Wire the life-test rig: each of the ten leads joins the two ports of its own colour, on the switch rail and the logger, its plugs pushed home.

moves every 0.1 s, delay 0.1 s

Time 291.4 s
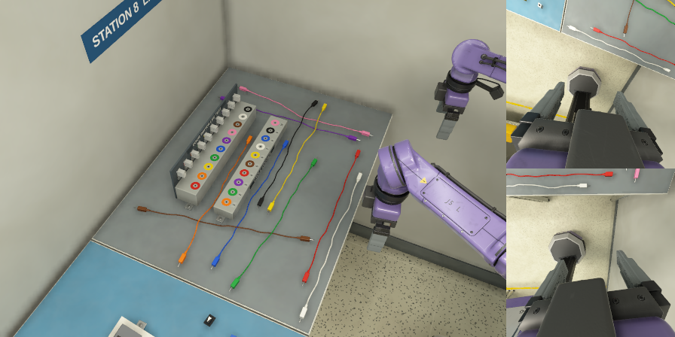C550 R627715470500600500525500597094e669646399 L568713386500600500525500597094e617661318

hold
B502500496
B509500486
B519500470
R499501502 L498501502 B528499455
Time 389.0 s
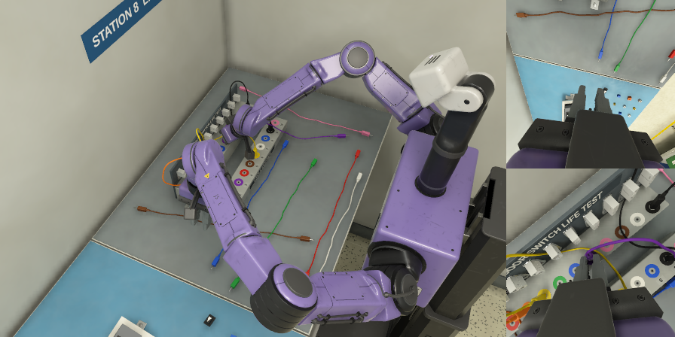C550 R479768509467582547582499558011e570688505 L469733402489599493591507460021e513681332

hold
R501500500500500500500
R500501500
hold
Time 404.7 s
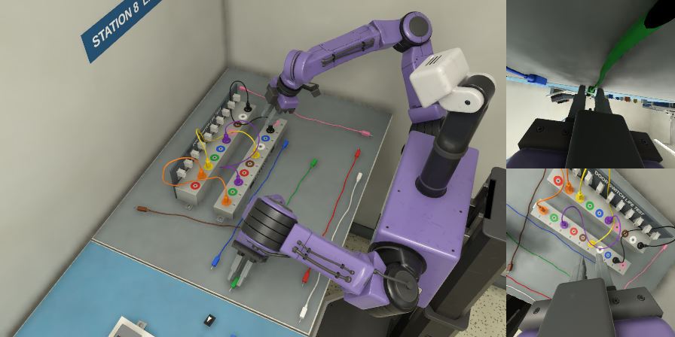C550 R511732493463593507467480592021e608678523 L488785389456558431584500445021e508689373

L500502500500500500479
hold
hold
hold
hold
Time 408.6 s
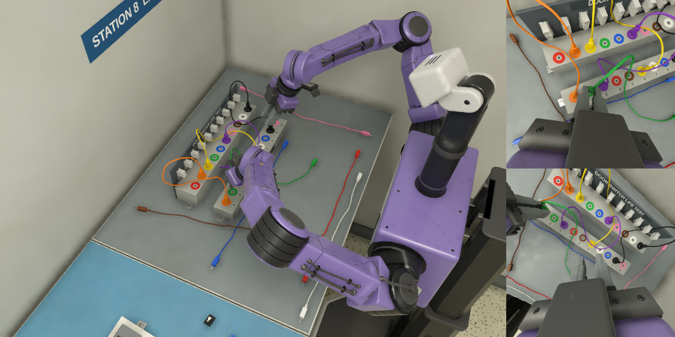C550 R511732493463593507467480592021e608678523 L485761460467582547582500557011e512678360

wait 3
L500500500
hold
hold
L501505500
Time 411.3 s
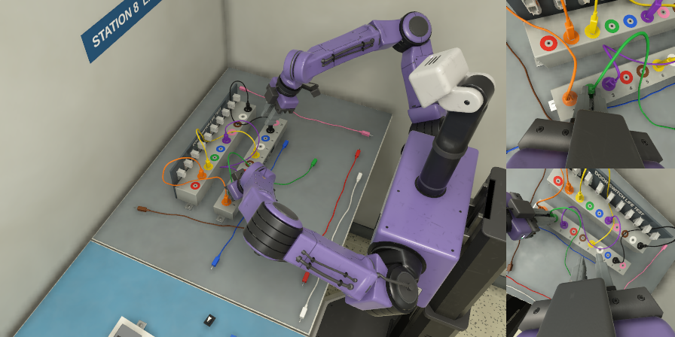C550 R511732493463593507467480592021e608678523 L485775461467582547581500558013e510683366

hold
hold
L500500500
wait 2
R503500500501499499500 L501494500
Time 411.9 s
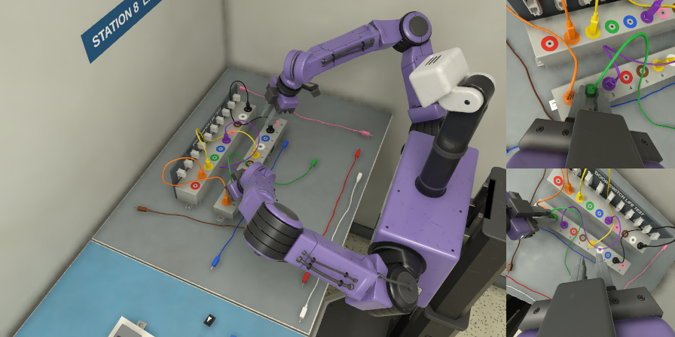C550 R511732493463593507466480592021e608678523 L485775460466582547581500558021e510682366

R506501499502498496500 L501488499
R513503498505496493500 L501475497499502501500e504490488
R519505497507495489500 L501464495497504502500e506487483
R525508496509494486500 L501452492494507504500e508485479
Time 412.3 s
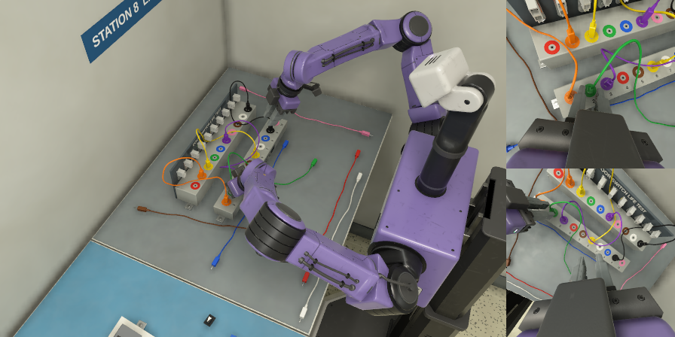C550 R513733493468594509463479590021e608677522 L485770460466582547582501557021e511681364

R528511496511493483500 L501446490492510506500e510484477
R529515496512493482500 L500445486489512508500e510486475
R528518497512492481500 L499446482488514509500
R527520497512493481500 L496450475487515509500
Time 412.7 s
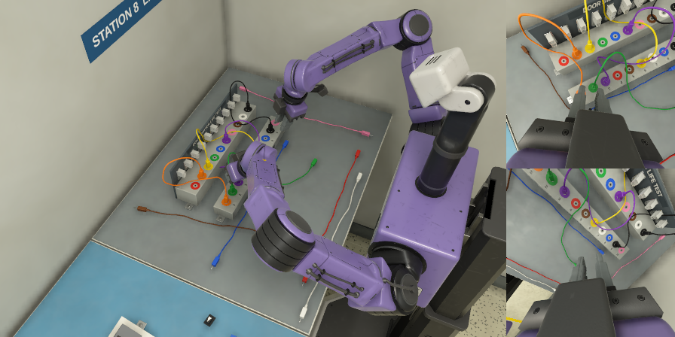C550 R523737492485597519451476584021e606674519 L486752456465584543587512547021e514675356

R526521497511493481500 L494454469487516510500
R525522497512493481500 L492462462487516510500
R524523498512492481500e478495485 L490470456487515510500e506500462
R523524499512492481500 L488480451486515510500e504506459
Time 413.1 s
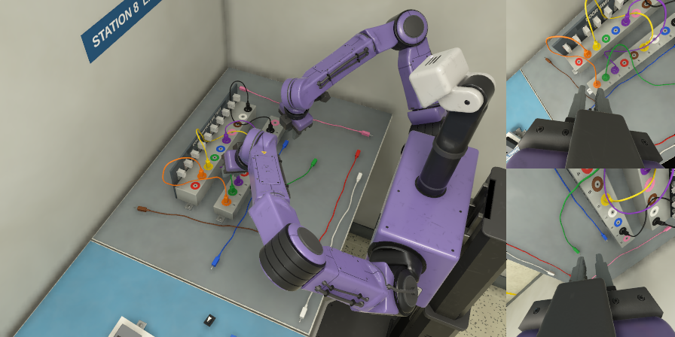C550 R532745491505595532439477576021e601670513 L484736445463585537592528527021e517672346

R522526499511492481500 L486488448486515510500
R521527500511493481500 L486495450487514509500
R521527500512493482500 L487500455489512508500
R520527501512493482500 L490502465492509506500
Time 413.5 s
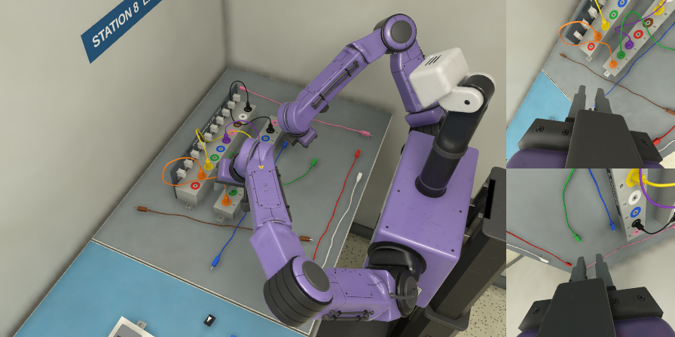C550 R539753491522586546428482567021e592669508 L479732428459586531591541505021e519675332

R519527501512492482500 L493503476494506504500
R517529503511492481500e465513480 L496501488
R516529504511492482500e465517480 L498501495498501501500
R513529506510493483500e467519482
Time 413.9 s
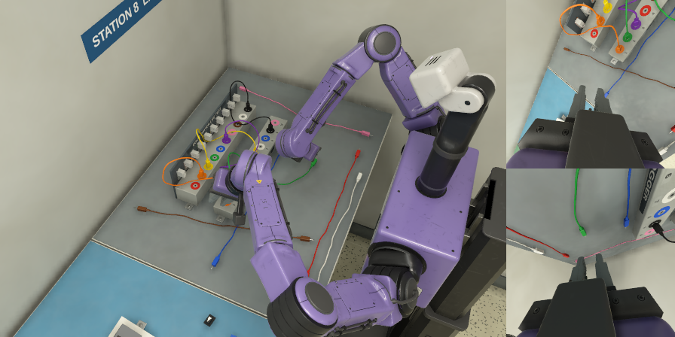C550 R545763491534572560419490558021e581671500 L477732420458586528589545496021e520678324

R511526506509494486500e471519483
R508521505507496489500
R505515503505497493500
R502508502
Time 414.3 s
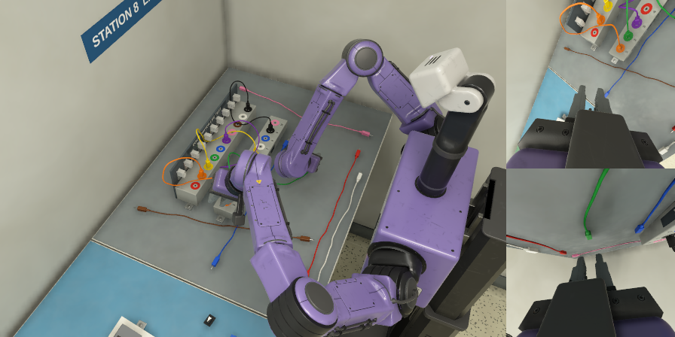C550 R549772493541558570414499551021e569679493 L477733420457586528589545496021e520678324

hold
hold
hold
R501505502
R502511504500499499500
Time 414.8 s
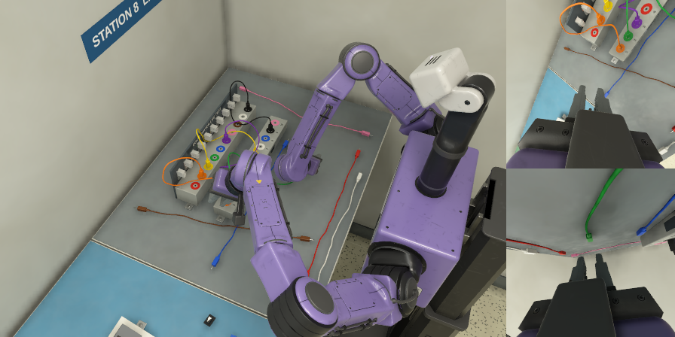C550 R549773494541557571414499551021e568679492 L477733420457586528589545496021e520678324

R503519508
R504524510
R504525511e493518511
R503522509
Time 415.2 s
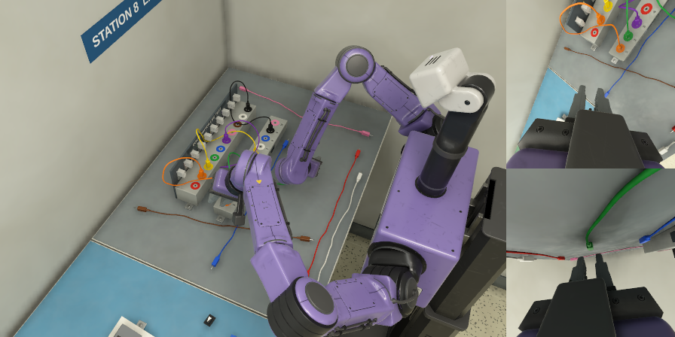C550 R550779496541557571413500550021e567683494 L477733420457586528589545496021e520678324

R502516506
R502510504
hold
hold
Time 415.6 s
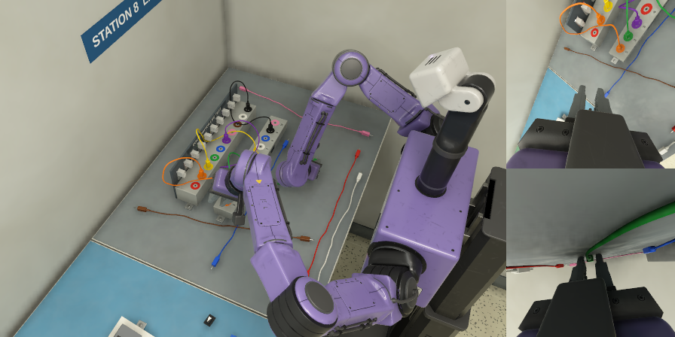C550 R551785498541557571413500550021e565687496 L477733420457586528589545496021e520678324

R501502501499500500500
R501502501499500500479
hold
L500500501
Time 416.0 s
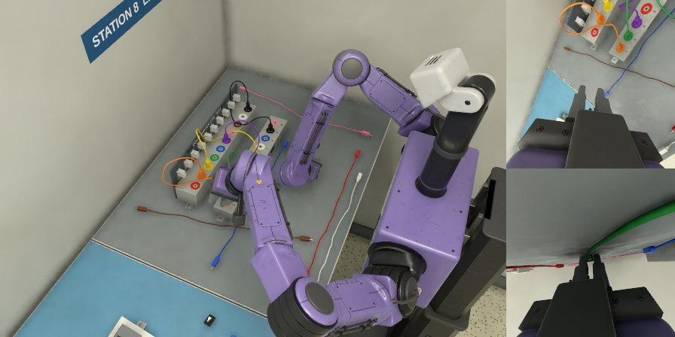C550 R551785498541557571413500550011e565687496 L477733420457586528589545496021e520678324

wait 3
R499496500499500501500
R497490499498501502500
R492477497496503506500
R488466495494505509500e524476510
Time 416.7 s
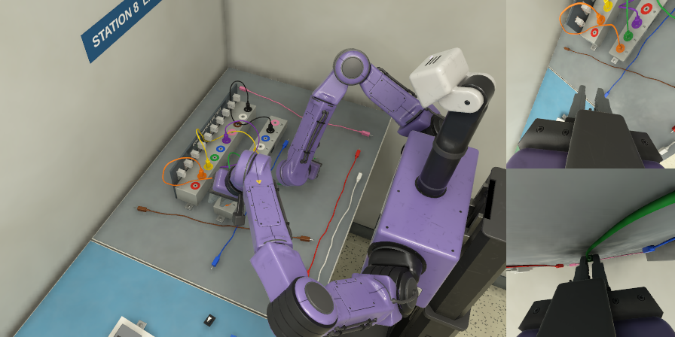C550 R551784498540558571413500550011e566686497 L477733420457586528589545496021e520678324

R482455493492508513500e532471514
R478450493490509516500
R474448494489510518500
R472450494488510518500
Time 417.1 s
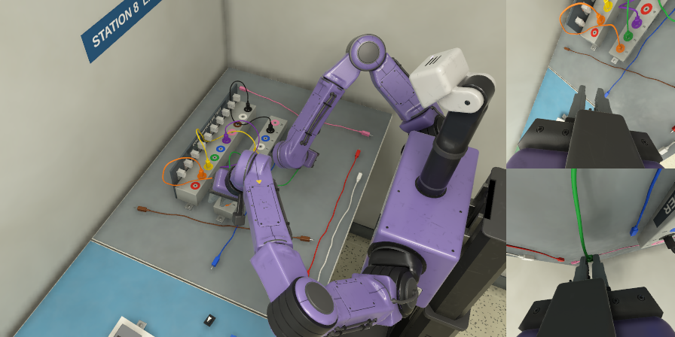C550 R545770496537569562418493557011e575677501 L477733420457586528589545496021e520678324

R470451494488510518500e531485511
R467454494488510518500e526490511
R464456495488510519500e520494510
R462459496488510519500e514496507
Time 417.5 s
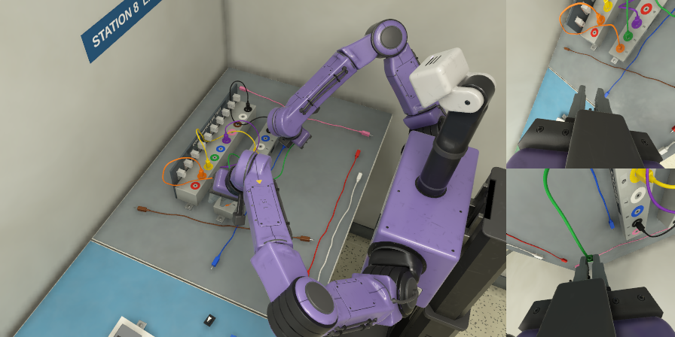C550 R535753494526584547428485568011e587671505 L477733420457586528589545496021e520678324

R460463496488510519500e509499506
R458467497488510518500e504502504
R455471496488510519500e499504504
R453475497488510519500e496506504
